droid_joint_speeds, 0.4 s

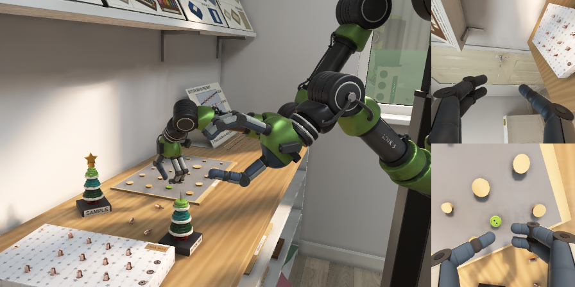R joints -10 22 77 -31 -74 -126, 645 -172 839, -1 1 -100, -75 66 1, 23, tips 0 -20 130, 12 20 131, -12 19 130. L joints 15 -16 144 0 -85 0, 507 337 1092, 96 26 -13, -13 -3 -99, 53, tips 0 35 145, 12 -35 146, -12 -35 146. Torso joints 641. Base. Camera 512 907 1265, -1 -96 -26, -100 0 4

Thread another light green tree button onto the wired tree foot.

[0.03, 0.00, -0.02, 0.01, 0.03, -0.02, 0.82, 0.000, 0.000, 0.000, 0.000, 0.000, 0.000, 0.000, 0.000, 0.000, 0.00, 0.00, 0.00, 0.00, 0.00, 0.00, 0.58, 0.000, 0.000, 0.000, 0.000, 0.000, 0.000, 0.000, 0.000, 0.000, 0.000, 0.000, 0.000, 0.000]
